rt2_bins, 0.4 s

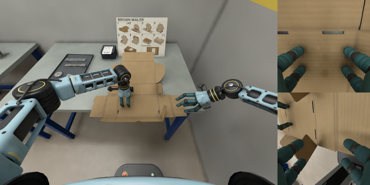R 430 -239 930, 8 70 -71, -5 -70 -71, 62, tips 19 -39 131, 19 39 131, -19 39 131, -19 -39 131. L 504 76 867, 0 0 -100, 100 0 0, 62, tips 19 39 131, 19 -39 131, -19 -39 131, -19 39 131. Base. Head 0 52. Camera 125 -2 1432, 61 0 -79, 0 -100 0

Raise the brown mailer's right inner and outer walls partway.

0 71 108 92 148 126 107 115 128 128 128 128 128 128 128 128 128 128 128 128 128 128 128 128 128 128 100 128 128 128 128 128 128 128 128 128 128 127 127 128 128 128 128 128
